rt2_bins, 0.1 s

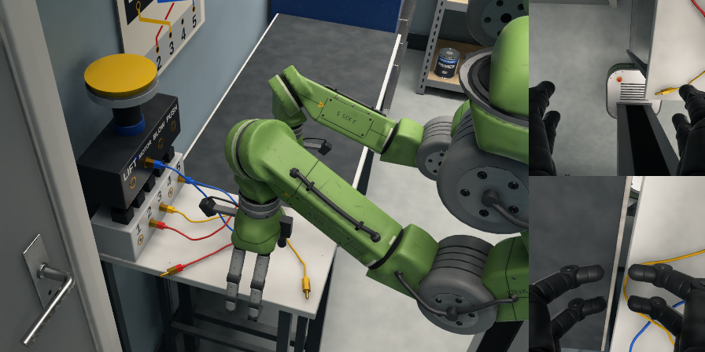R 409 -200 44, 0 0 -100, -17 99 0, 22, tips 19 -19 131, 18 19 131, -18 18 131, -18 -19 131. L 357 152 187, 0 0 -100, 0 -100 0, 126, tips 18 74 147, 18 -74 147, -18 -74 147, -18 74 147. Base. Camera 185 722 932, 21 -71 -67, -95 -30 3

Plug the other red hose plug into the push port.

0 128 135 137 128 128 130 211 128 128 128 128 128 128 128 128 128 128 128 128 128 128 128 128 128 128 0 128 128 128 128 128 128 128 128 128 128 128 128 128 128 128
